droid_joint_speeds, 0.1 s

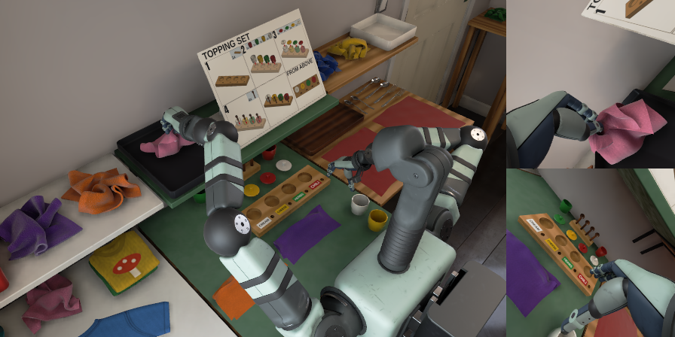R joints 158 75 42 140 72 8 -29, 400 -303 180, 0 0 -100, 100 -1 0, 81, tips 13 -11 103, 18 87 105, 3 90 106, -10 91 103. L joints 138 17 65 67 52 8 -39, 688 116 465, 55 0 -83, -83 1 -55, 0, tips 13 -31 105, 17 -42 105, 3 -42 105, -10 -38 102. Torso joints 670. Base. Camera -126 573 1165, 54 -49 -69, -68 -73 -1

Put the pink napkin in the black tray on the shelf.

[0.00, 0.00, 0.00, 0.00, 0.00, 0.00, 0.00, 0.00, 0.000, 0.000, 0.000, 0.000, 0.000, 0.000, 0.000, 0.000, 0.000, 0.000, 0.000, 0.000, 0.03, -0.01, 0.02, 0.05, 0.23, -0.22, 0.05, 1.00, 0.000, 0.000, 0.000, 0.000, 0.000, 0.000, 0.000, 0.000, 0.000, 0.000, 0.000, 0.000, 0.000, 0.000, 0.000, 0.00]
